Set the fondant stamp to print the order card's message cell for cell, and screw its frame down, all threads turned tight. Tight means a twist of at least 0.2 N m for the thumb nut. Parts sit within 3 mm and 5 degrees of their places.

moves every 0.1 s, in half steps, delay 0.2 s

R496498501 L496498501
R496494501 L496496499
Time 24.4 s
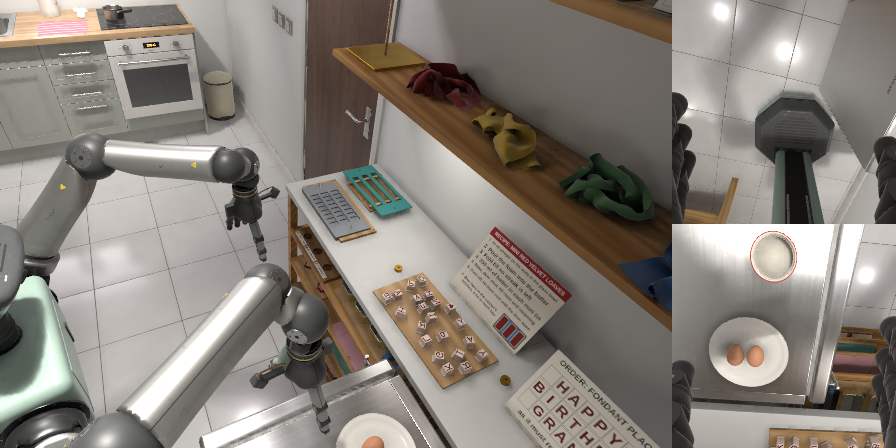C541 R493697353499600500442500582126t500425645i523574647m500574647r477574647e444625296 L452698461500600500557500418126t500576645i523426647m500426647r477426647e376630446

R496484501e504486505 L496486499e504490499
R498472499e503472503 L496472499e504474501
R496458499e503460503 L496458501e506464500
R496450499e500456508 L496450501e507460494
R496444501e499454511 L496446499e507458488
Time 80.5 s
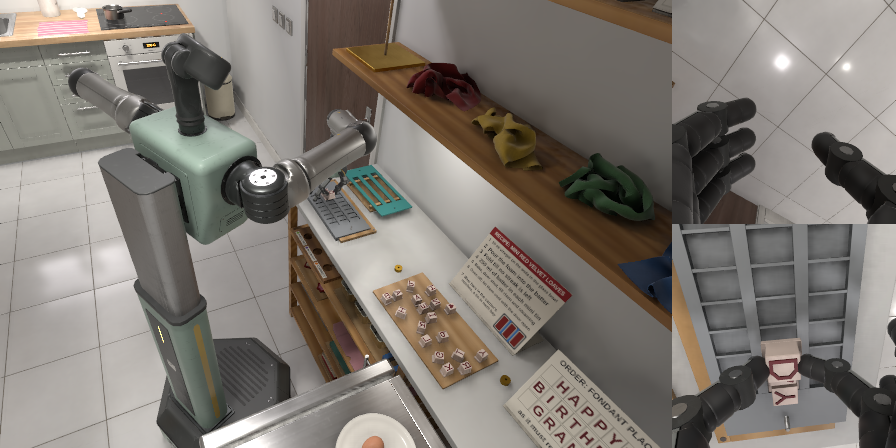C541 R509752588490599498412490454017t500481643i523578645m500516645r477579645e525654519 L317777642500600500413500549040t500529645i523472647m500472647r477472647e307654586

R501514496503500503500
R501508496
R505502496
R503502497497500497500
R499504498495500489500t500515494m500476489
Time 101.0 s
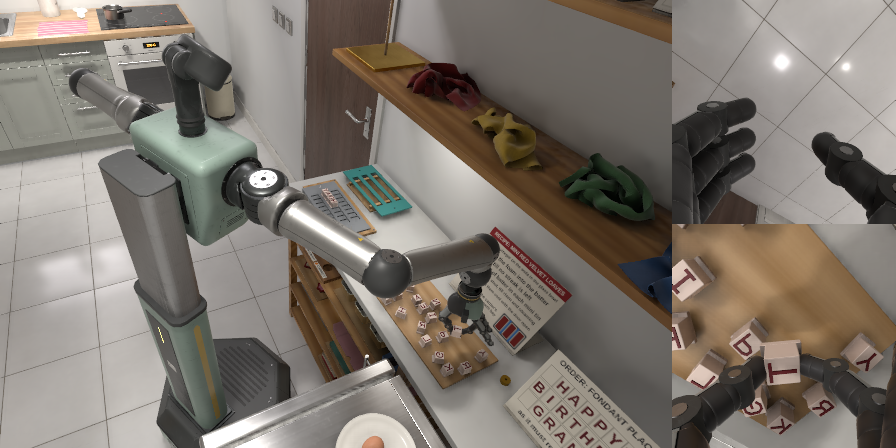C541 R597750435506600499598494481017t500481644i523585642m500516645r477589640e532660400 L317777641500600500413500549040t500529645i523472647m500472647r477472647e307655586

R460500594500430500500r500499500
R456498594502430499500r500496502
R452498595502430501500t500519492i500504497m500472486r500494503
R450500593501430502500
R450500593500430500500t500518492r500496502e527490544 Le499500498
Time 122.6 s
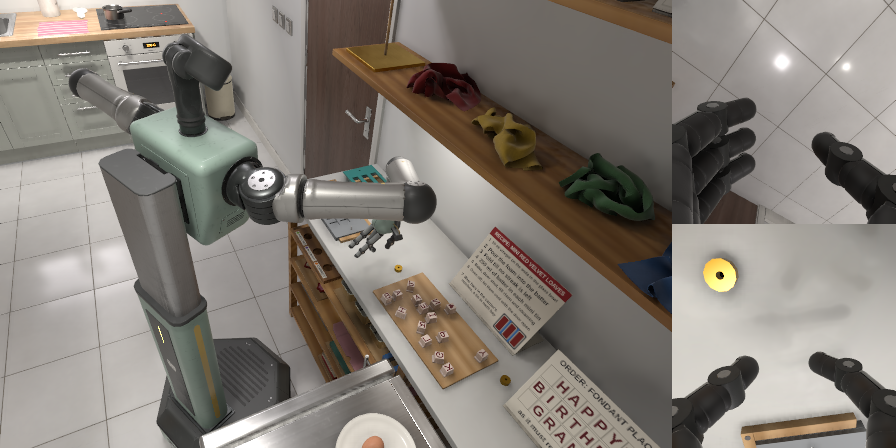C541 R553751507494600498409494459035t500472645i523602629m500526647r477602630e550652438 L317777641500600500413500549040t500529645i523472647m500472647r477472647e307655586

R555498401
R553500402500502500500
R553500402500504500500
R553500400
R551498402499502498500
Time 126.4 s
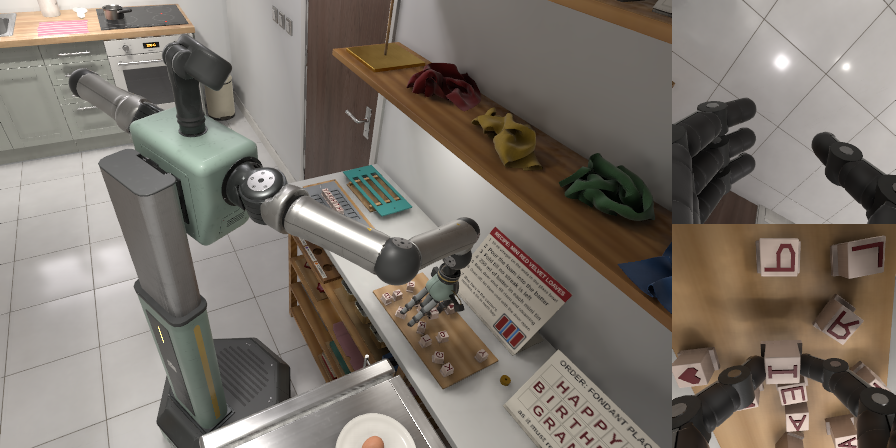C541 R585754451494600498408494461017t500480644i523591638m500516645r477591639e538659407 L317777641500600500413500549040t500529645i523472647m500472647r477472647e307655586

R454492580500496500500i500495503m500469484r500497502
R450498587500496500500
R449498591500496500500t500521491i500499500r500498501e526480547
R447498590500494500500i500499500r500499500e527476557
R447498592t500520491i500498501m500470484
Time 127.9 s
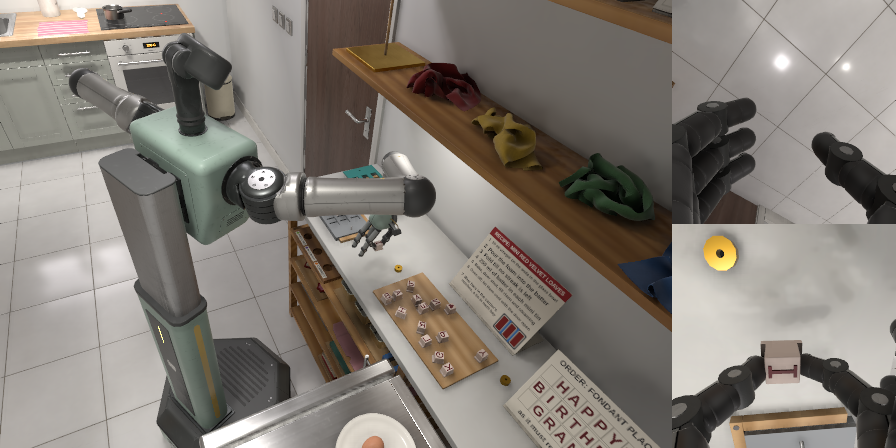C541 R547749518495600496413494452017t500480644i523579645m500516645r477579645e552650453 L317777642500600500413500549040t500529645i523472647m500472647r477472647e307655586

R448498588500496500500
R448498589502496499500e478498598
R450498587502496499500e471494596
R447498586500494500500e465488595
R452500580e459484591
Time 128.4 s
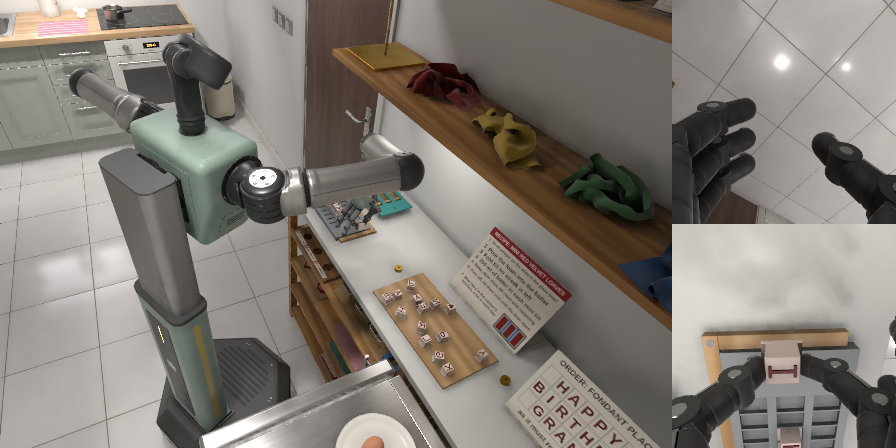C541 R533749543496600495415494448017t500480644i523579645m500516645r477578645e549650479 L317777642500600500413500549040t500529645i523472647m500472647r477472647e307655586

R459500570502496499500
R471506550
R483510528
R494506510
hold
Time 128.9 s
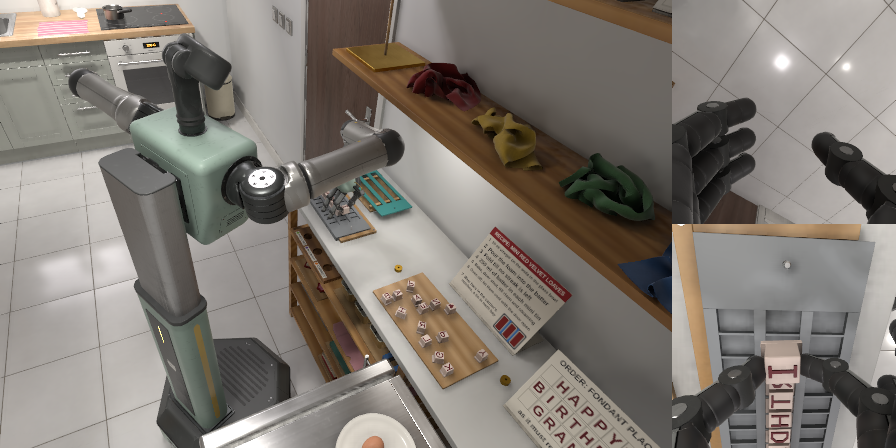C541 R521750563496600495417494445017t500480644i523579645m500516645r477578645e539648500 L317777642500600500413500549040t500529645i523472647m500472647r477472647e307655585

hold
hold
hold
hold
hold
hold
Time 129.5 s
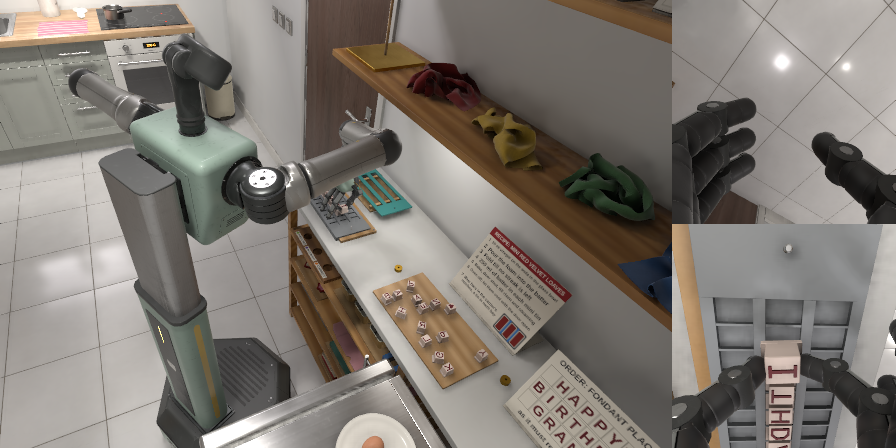C541 R520751565496600496417494445017t500480644i523579645m500516645r477578645e538649502 L317777642500600500413500549040t500529645i523472647m500472647r477472647e307655585

hold
R500504492506504507500
R501510489513508515500
R505516488516506518500
R508518491514504519500
R505520495508502512500
R501516498504500505500
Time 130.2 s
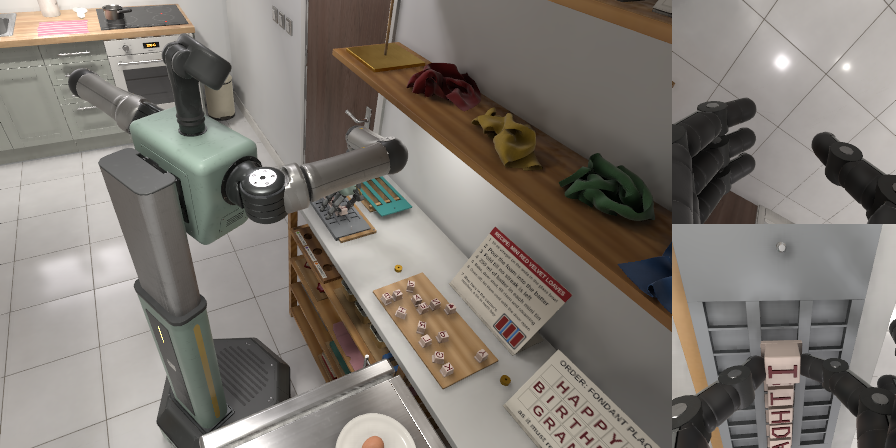C541 R520753564487599503415491448017t500480644i523579645m500516645r477578645e543652494 L317777642500600500413500549040t500529645i523472647m500472647r477472647e307655585

R501510498
R503504497
R501502498498500494500
R499504498495500489500t500516494m500476490
R494506500492500486500t500505498m500491497
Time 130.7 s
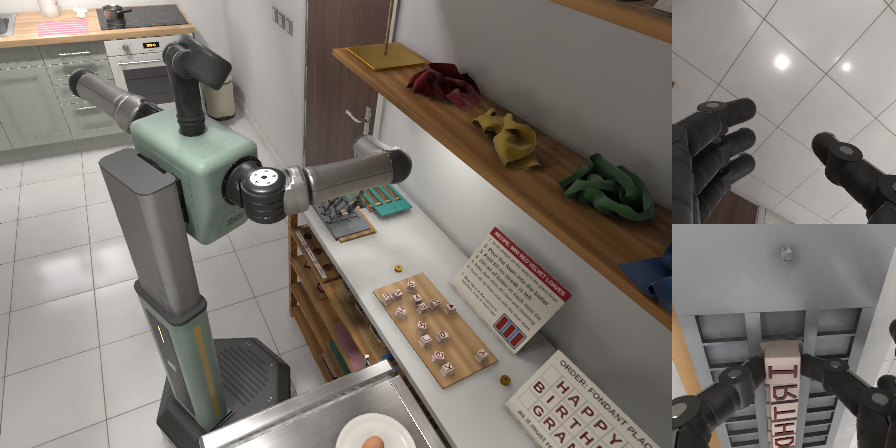C541 R521757564481598507416488448017t500480644i523579645m500516645r477578645e545656491 L317777642500600500413500549040t500529645i523472647m500472647r477472647e307655585

R492508500489500482500t500499500m500499500
R496506499492500488500m500500499
Rt500499500
R501500496t500499500m500500499
R501496496t500497500m500502500
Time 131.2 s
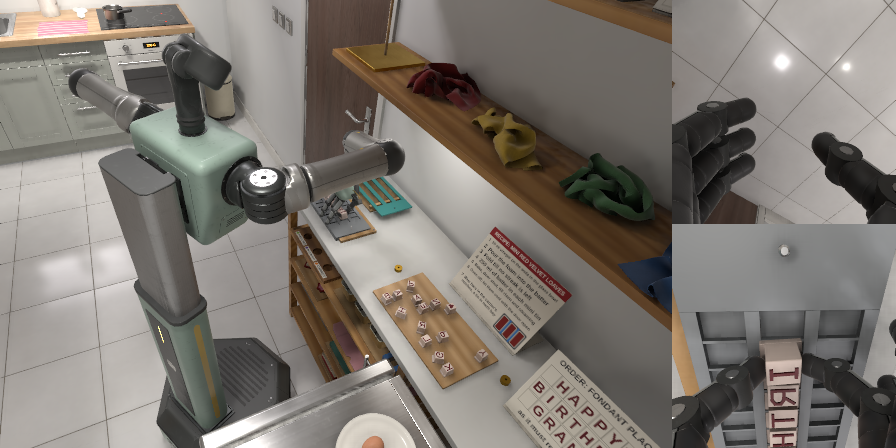C541 R520758564494600500415495448021t500479644i523579645m500518646r477578645e541654499 L317777642500600500413500549040t500529645i523472647m500472647r477472647e307655585

Rt500496500m500503500
Rm500503500
Ri500509495m500504500r500509495
Rt500499501i500514492m500503501r500515491
R501496498i500517489m500503501r500520488
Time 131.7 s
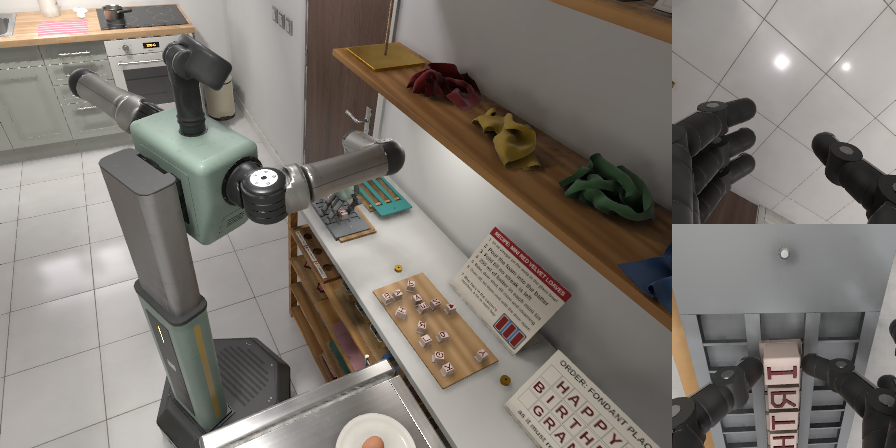C541 R520758564494600500415495448028t500475644i523579645m500521645r477578645e541654499 L317777642500600500413500549040t500529645i523472647m500472647r477472647e307655585

R501490496i500513491r500516489
R499484496i500510492r500510493
R499476496t500499500i500507494r500505496
R500470494500498500500t500498500m500502500
R508472477500490500500
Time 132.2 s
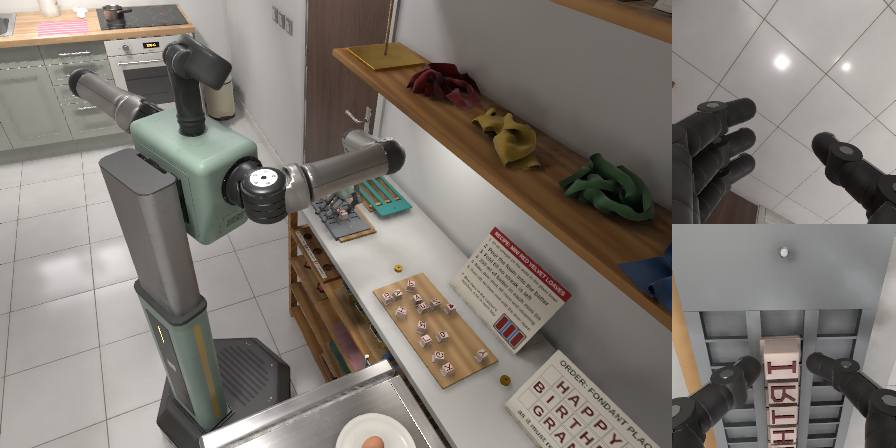C541 R520756564494600500415495448032t500474645i523598633m500524646r477598633e541653498 L317777641500600500413500549040t500529645i523472647m500472647r477472647e307655585

R515482452500480500500r500503497e512474470
R526490422499466498500e522476446
R534494399499454498500e529482425
R538498385500448500500r500503497e529484411
R542500376500444500500i500501500
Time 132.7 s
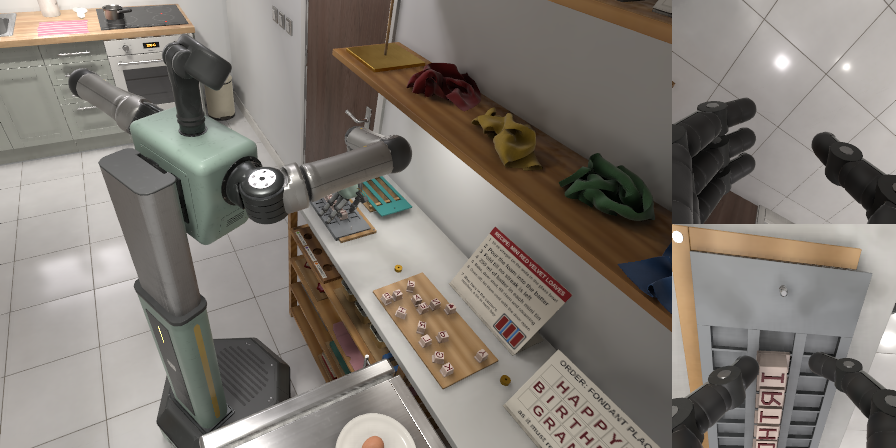C541 R523751554494600499424495436035t500473645i523602629m500526646r477601631e545647490 L317777642500600500413500549040t500529645i523472647m500472647r477472647e307655585

R541500374499444498500
R540500376497444497500
R542500376497444497500
R542500376499442498500i500501499e497498387
R542500376499442498500e490518376
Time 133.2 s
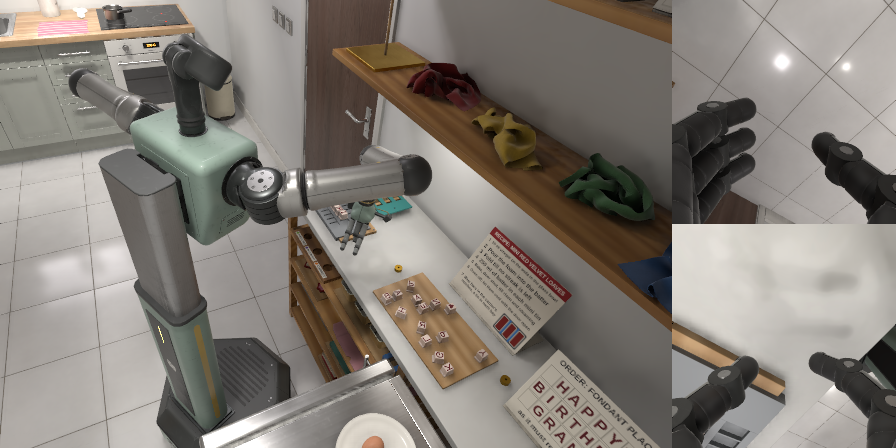C541 R534751522497600496465495406035t500472645i523602630m500526646r477600631e551644461 L317777641500600500413500549040t500529645i523472647m500472647r477472647e307655585

R543500372499442498500e479536367
R543500372498444499500
R540500378499446496500
R537502388499448496500
R530504406498456499500
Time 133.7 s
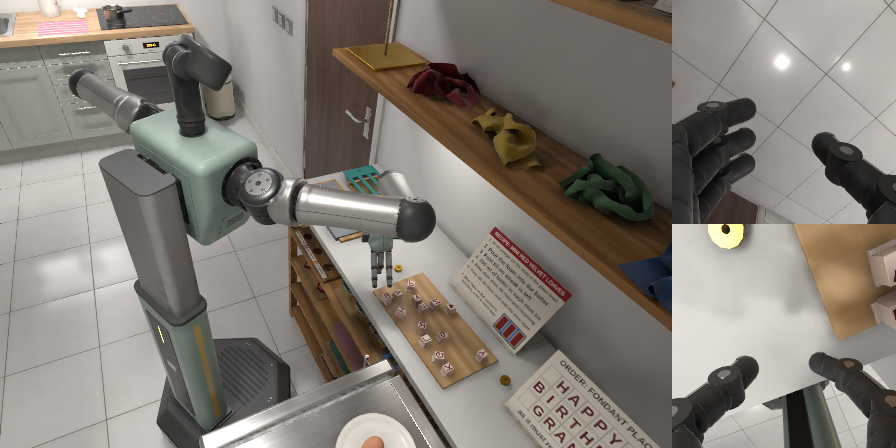C541 R546751489500600495518495402035t500472645i523601631m500526646r477600631e547650425 L317777641500600500413500549040t500529645i523472647m500472647r477472647e307655585

R521510434498470499500
R512516461499484498500
R507512481
hold
hold
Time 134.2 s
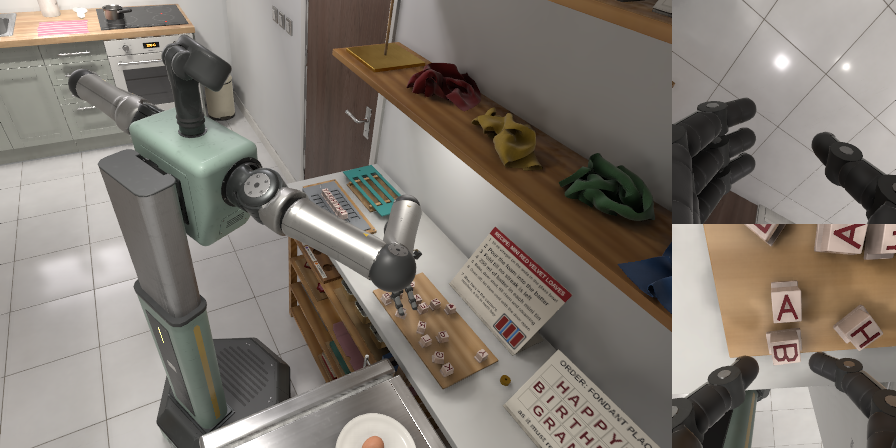C541 R553753467503600495550495414035t500472645i523601631m500526646r477600631e535662403 L317777641500600500413500549040t500529645i523472647m500472647r477472647e307655586

hold
hold
R499500498
hold
R498502501
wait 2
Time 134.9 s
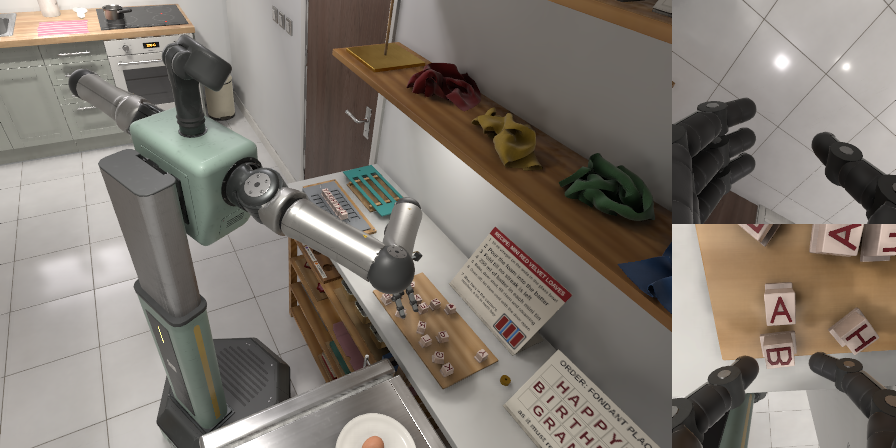C541 R553754467503600495550494414035t500472645i523601631m500526646r477600631e535662403 L317777641500600500413500549040t500529645i523472647m500472647r477472647e307655586

hold
R498484501
R496470509500504500500
R486476539500520500500
R477488571500534500500
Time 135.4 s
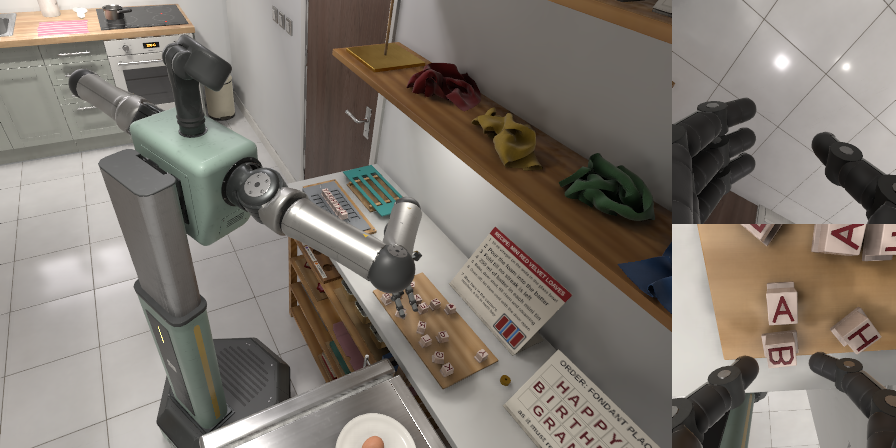C541 R553753467503600495550494414035t500472645i523601631m500526646r477600631e535662403 L317777641500600500413500549040t500529645i523472647m500472647r477472647e307655586

R470494598501546502500
R465498610501552502500
R459500613501556502500
R457498614501558502500
R461498611502556501500
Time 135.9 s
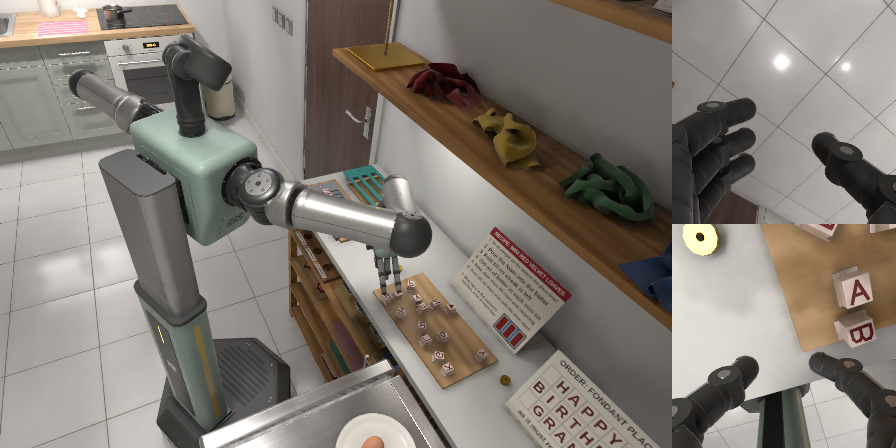C541 R547750487501600494520494402035t500472645i523601631m500526646r477600631e546651424 L317777642500600500413500549040t500529645i523472647m500472647r477472647e307655586

R463498610502556501500
R463498610502556501500e501490622
R463498612500556500500
R462498615500556500500
R461500613502556501500
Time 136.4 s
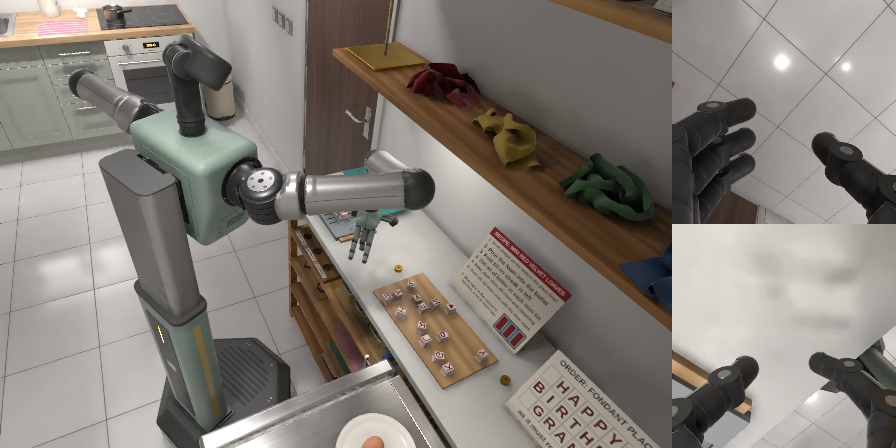C541 R536750519498600494467494406035t500472645i523601631m500526646r477600631e552647458 L317777641500600500413500549040t500529645i523472647m500472647r477472647e307655585

R464498608502556501500
R465498605501554502500
R467500595500548500500
R472502579502540499500
R482506553502528499500
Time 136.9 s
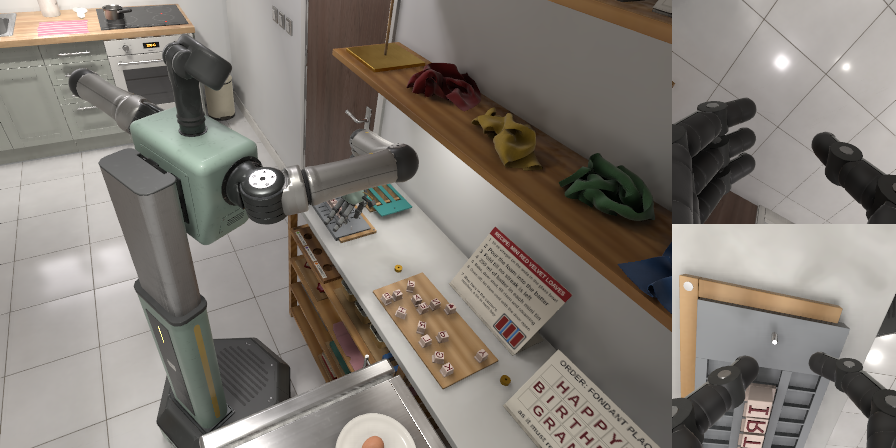C541 R526750550495600495424493435035t500472645i523601631m500526646r477600631e546650487 L317777641500600500413500549040t500529645i523472647m500472647r477472647e307655585

R490510530502516499500
R496508509502508499500
hold
hold
hold
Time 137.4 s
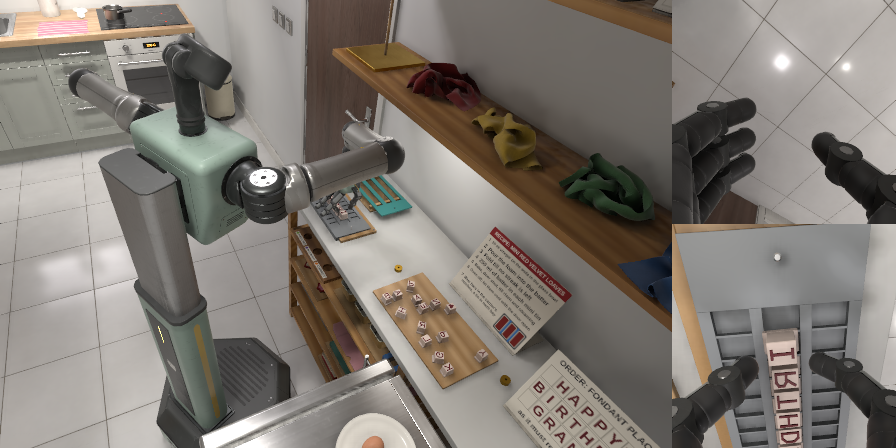C541 R521752564495600497411494454035t500472645i523601631m500526646r477600631e541653499 L317777642500600500413500549040t500529645i523472647m500472647r477472647e307655585

hold
hold
R501498498
R503496495
hold
hold
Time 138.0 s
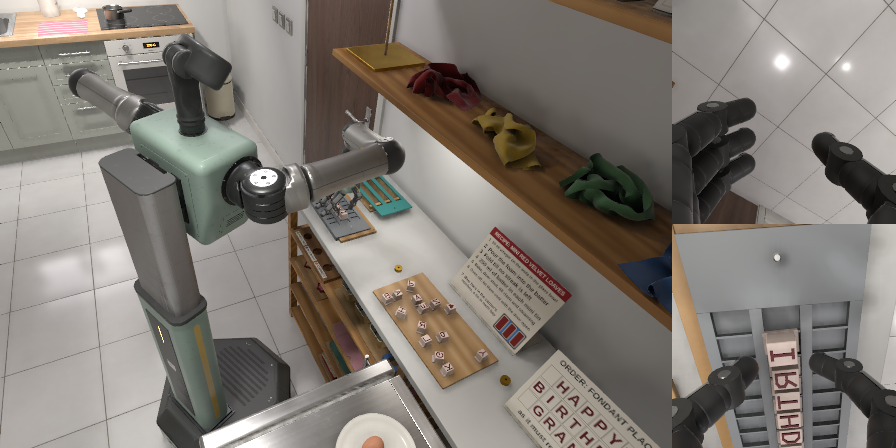C541 R521752564495600497411494454035t500472645i523601631m500526646r477600631e541653498 L317777642500600500413500549040t500529645i523472647m500472647r477472647e307655585

hold
R498510499500498500500t500501500m500499500r500502498e494498510
R498522499498496501500t500505499i500500499m500492498r500501499
R499524498t500501500i500501498m500499500r500502498
R499520498t500504499i500501499m500495499
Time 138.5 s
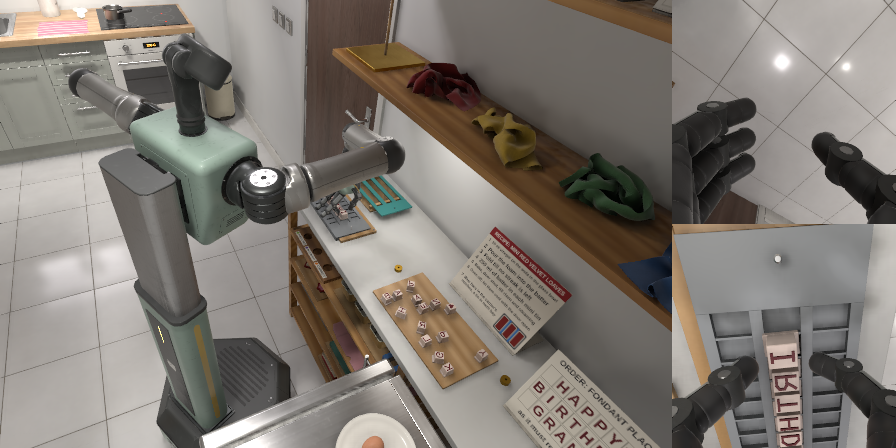C541 R521753563495600497412494453035t500473645i523601631m500525646r477600632e541653499 L317777642500600500413500549040t500529645i523472647m500472647r477472647e307655585

R501514498t500511497i500501499m500485496r500500499
R501506496t500502501i500504496m500499501r500503497
R499502496t500503501m500499502
Rt500505499i500503497m500492498r500504497
Rt500516494i500501500m500476489r500501499
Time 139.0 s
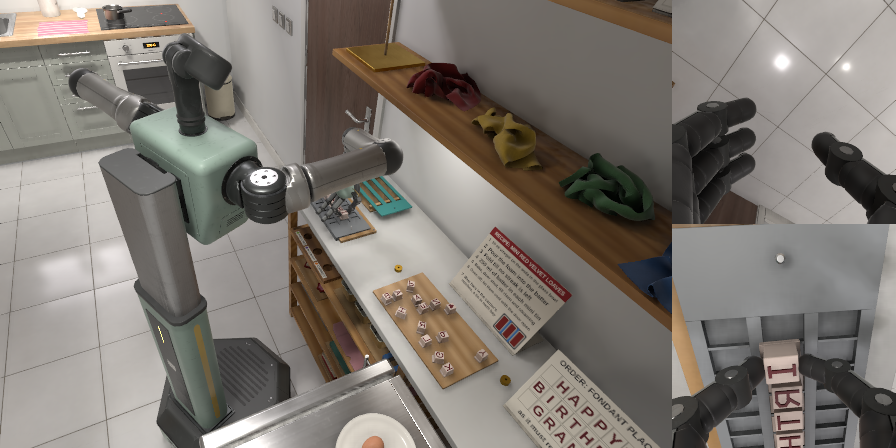C541 R521757564495600496412494453022t500478644i523598633m500518646r477597634e540655500 L317777642500600500413500549040t500529645i523472647m500472647r477472647e307655585

R501498498t500523489i500497502m500466481r500497503
R501492498t500522490i500495504m500469483r500493505
R499484498t500522490i500494505m500469484r500494505
R498478499i500493505r500493505
R496476501500502500500r500493504
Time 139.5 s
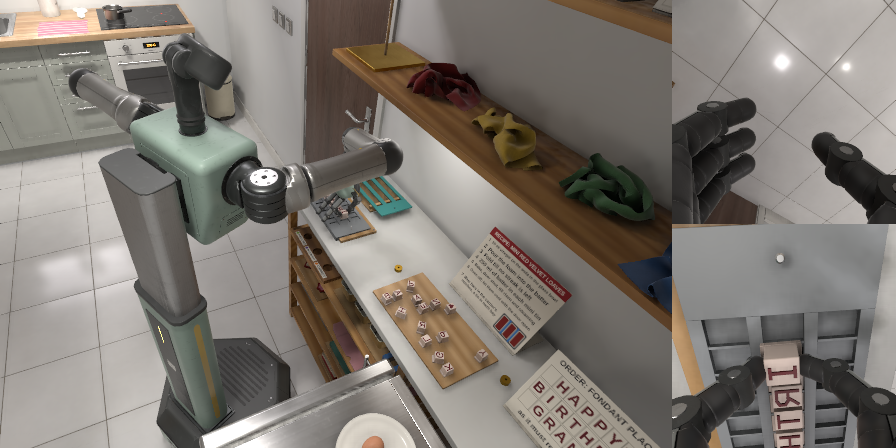C541 R521756564495600496412494453017t500480644i523595636m500516645r477595636e540655500 L317777642500600500413500549040t500529645i523472647m500472647r477472647e307655585

R496478501500504500500r500495503
R496484501499504498500i500496502r500495503e494482508
R498490501i500496502r500493504
Ri500496502r500494503
Ri500495502
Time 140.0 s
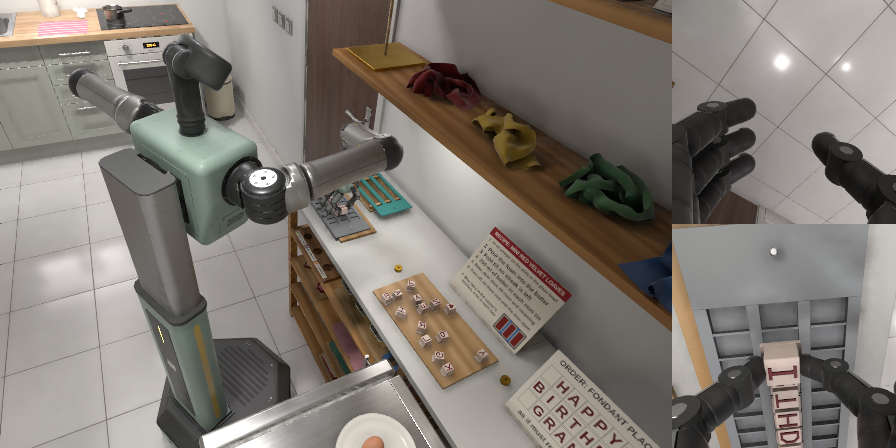C541 R520752564496600496411494455017t500480644i523587641m500516645r477587641e540652500 L317777641500600500413500549040t500529645i523472647m500472647r477472647e307655585

R499500496i500495502r500497501
R499500496501500502500i500495502r500497501
R500506494506500507500i500496502r500497501
R502514493510500512500
R504520493511500516500
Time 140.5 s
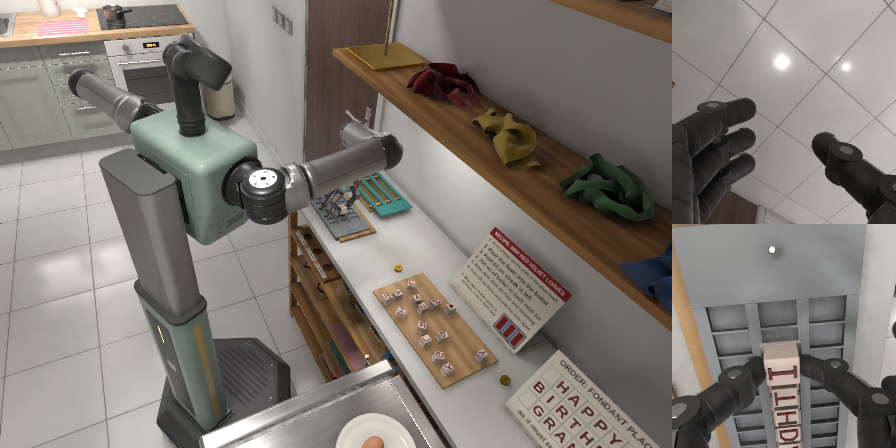C541 R520752565495600497411494455017t500480644i523580644m500516645r477579644e539651501 L317777642500600500413500549040t500529645i523472647m500472647r477472647e307655585

R505518495510500514500
R505516495507500509500
R501514498
R501508498
R503504497
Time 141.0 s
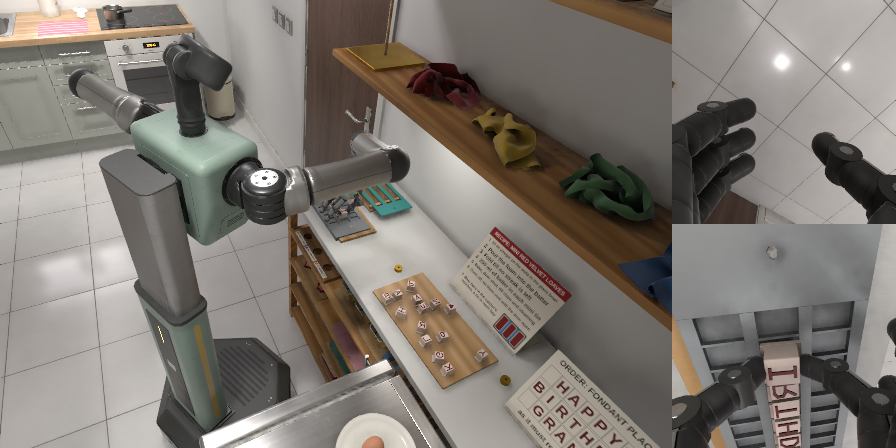C541 R520757564484599504412487454017t500480644i523578645m500516645r477578645e544656493 L317777641500600500413500549040t500529645i523472647m500472647r477472647e307655585

R503502497496500495500
R499504496493500490500t500517494m500476489
R496506499491500484500t500506498m500491497
R494508500491500482500t500499500m500499500
R496504499492500488500m500501500
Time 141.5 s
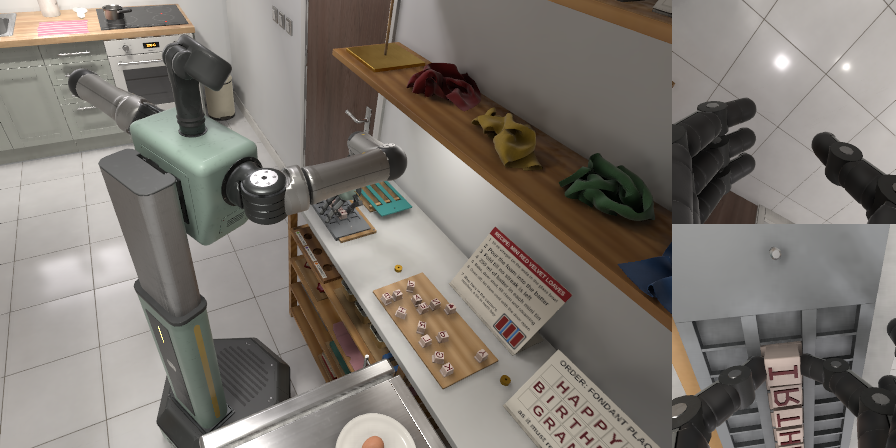C541 R520758564489599501412491454018t500481644i523578645m500516645r477578645e542656496 L317777641500600500413500549040t500529645i523472647m500472647r477472647e307655585

Rt500499500
R499496496t500499500
R501494496t500497500m500502500
Rt500497500
hold
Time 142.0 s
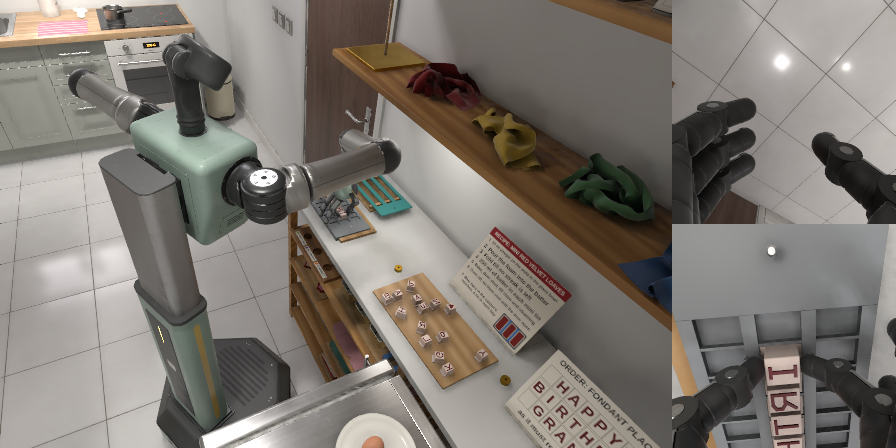C541 R520759564497600496411495455022t500478644i523578645m500518646r477578645e539656502 L317777642500600500413500549040t500529645i523472647m500472647r477472647e307655585

Ri500509495m500503500r500509495
Ri500514492m500504500r500517491
R499496498t500499501i500516490r500517490
R499490498i500513492m500503501r500513491
R499484498t500499501i500510493r500509493
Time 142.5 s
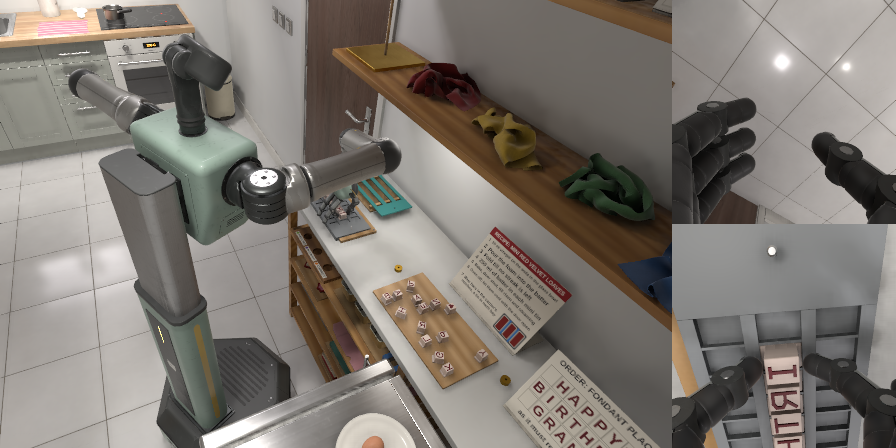C541 R520758564497600496411495455029t500475644i523587640m500522646r477590639e539655502 L317777642500600500413500549040t500529645i523472647m500472647r477472647e307655585

R501476496i500507495r500507494
R502470493500498500500t500498500i500506495m500502500r500505496
R506474476501490502500
R514482453501478502500
R526488422502464499500e527474440
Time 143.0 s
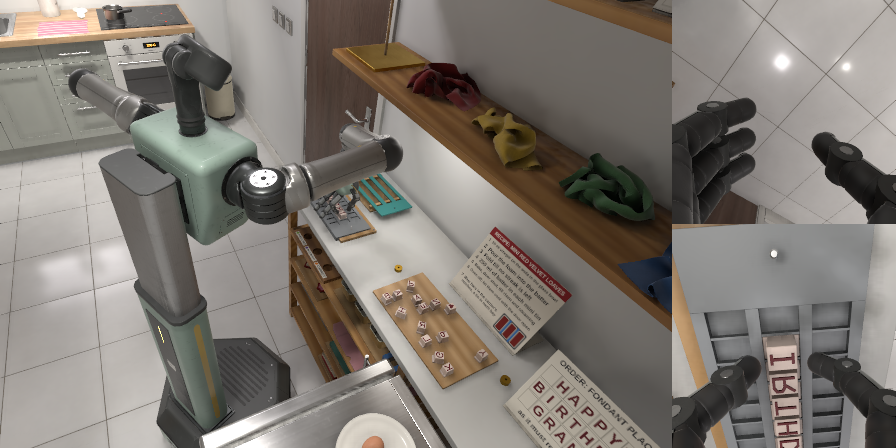C541 R520753564497600496412495453033t500474645i523601631m500525647r477602630e540653500 L317777642500600500413500549040t500529645i523472647m500472647r477472647e307655585

R534494399502454499500
R540498383500446500500
R540500378500442500500
R542500376500440500500
R542500376500440500500
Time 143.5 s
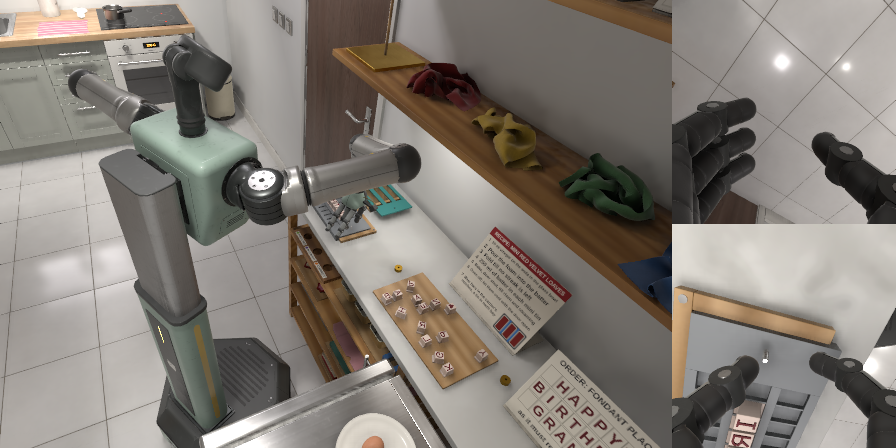C541 R528751539498600496437495422035t500473645i523602629m500526647r477603629e548647481 L317777641500600500413500549040t500529645i523472647m500472647r477472647e307655585

R542500376498442499500e506492390
R543500373498440499500
R543498373500440500500
R543500372500440500500
R542500376498440499500
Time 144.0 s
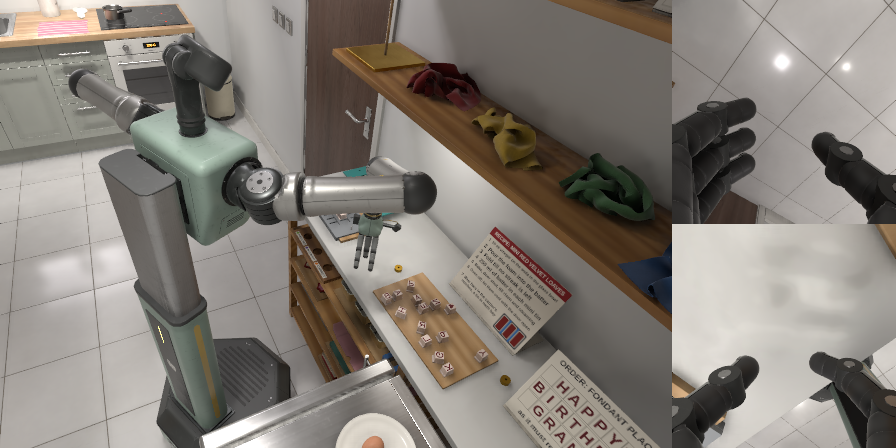C541 R540751506500600495489495401036t500473645i523602629m500526647r477603629e551646449 L317777642500600500413500549040t500529645i523472647m500472647r477472647e307655585

R542500376498440499500
R537502390498448499500
R531506404498454499500
R523510433498468499500
R513514459498482499500
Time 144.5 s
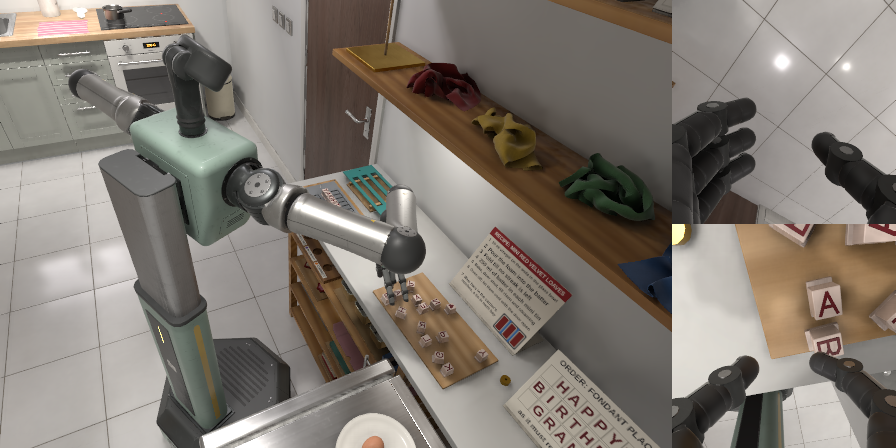C541 R551752474502600495540495408036t500473645i523602629m500526647r477603629e541656412 L317777641500600500413500549040t500529645i523472647m500472647r477472647e307655585

R507510481499492498500
R501502496500498500500
hold
hold
R499500498
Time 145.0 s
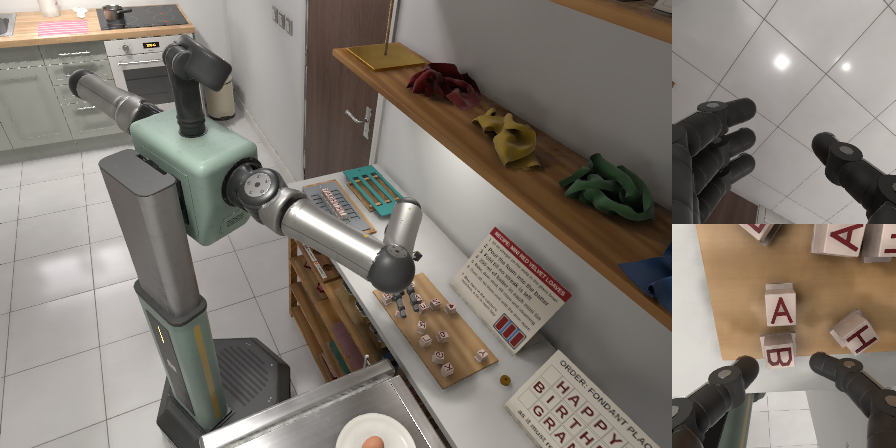C541 R553754467503600495551494414036t500473645i523602629m500526647r477603629e535662403 L317777642500600500413500549040t500529645i523472647m500472647r477472647e307655586

hold
R497506497500498500500t500501500m500499500
R495516497500496500500t500505499i500499501m500492498r500499501
R495522497t500501500i500501500m500499500r500500499
R497522497500498500500t500504499i500500501m500495499r500499500
R499518496t500510497i500496503m500487496r500497502
